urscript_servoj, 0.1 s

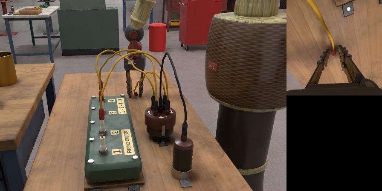R joints 28 23 82 54 -6 21 95, 450 -236 21, -2 -4 -100, 89 -45 0, 33. Torso joints 455. Base. Camera 803 908 512, -30 -87 -39, -95 32 0
servoj([0.4892, 0.4068, 1.4358, 0.9376, -0.1119, 0.3582, 1.6494])
rq_move(190)
set_torso([0.455])
set_base([0.000, 0.000, 0.0000])

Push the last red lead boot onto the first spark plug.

servoj([0.4862, 0.4070, 1.4353, 0.9398, -0.1133, 0.3660, 1.6530])
rq_move(255)
set_base([0.000, 0.000, 0.0002])
